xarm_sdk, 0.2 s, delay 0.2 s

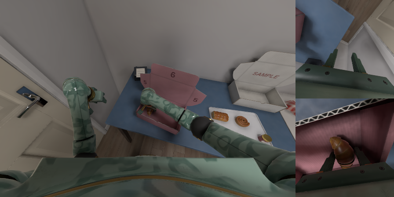R 465 -22 21, 19 -9 -98, 45 89 0, 61. L 432 281 165, 34 1 -94, -3 100 0, 44. Base. Head 0 55. Camera 111 0 653, 57 0 -82, 0 -100 0
right.set_servo_cartesian([465.4, -21.5, 20.8, 179.8, 12.3, 153.3])
right.set_gripper_position(468)
left.set_servo_cartesian([431.5, 281.1, 165.0, -179.8, 19.6, -178.4])
left.set_gripper_position(340)
base.move(0.0, 0.0, 0.0)
head.move(0.0, 55.0)

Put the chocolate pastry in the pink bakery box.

right.set_servo_cartesian([465.6, -21.5, 49.3, 179.9, 12.3, 153.3])
left.set_servo_cartesian([431.4, 280.9, 165.1, -179.8, 19.6, -178.4])
base.move(0.0, -0.2, 0.0)
head.move(-0.1, 55.0)
